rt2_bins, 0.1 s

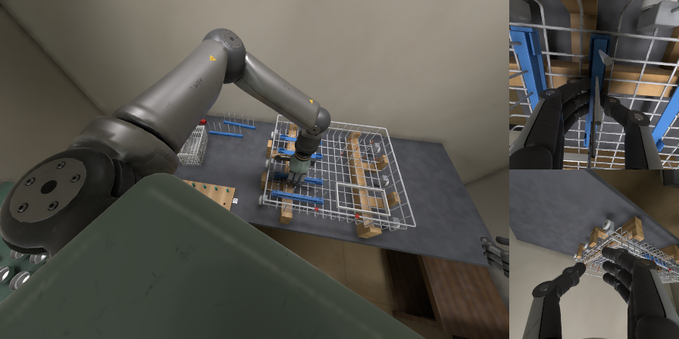R 495 -451 265, 46 45 -77, -81 56 -16, 25, tips 0 -22 145, 23 20 147, 0 21 146, -23 20 147. L 513 87 90, -2 0 -100, 93 38 -2, 7, tips 0 14 144, 23 -11 146, 0 -12 146, -23 -12 146. Base. Camera 112 34 732, 45 29 -85, 54 -84 0

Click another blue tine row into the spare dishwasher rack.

0 128 128 128 128 128 128 204 128 128 128 128 128 128 128 128 128 128 128 128 128 128 128 128 128 128 255 128 132 130 128 125 129 128 125 129 128 125 129 128 128 128
